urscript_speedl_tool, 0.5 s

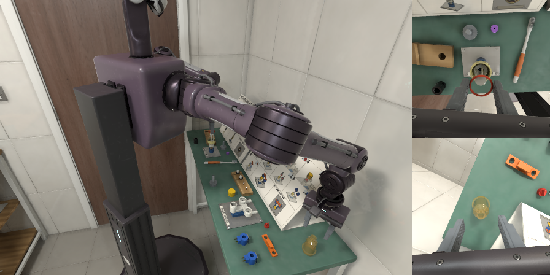R 355 582 441, 0 100 1, -70 -1 72, 54. L 32 546 1067, 0 100 0, 10 0 -100, 38. Base. Camera 701, 0 49 87, 100 0 0

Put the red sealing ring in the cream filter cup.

speedl(in_tool([0.000, 0.000, 0.000, 0.00, 0.00, 0.00]), a=5) # right
rq_move(131) # right
speedl(in_tool([0.001, -0.002, 0.084, 0.00, 0.00, 0.00]), a=5) # left
rq_move(172) # left
set_base([0.000, 0.000, 0.000])
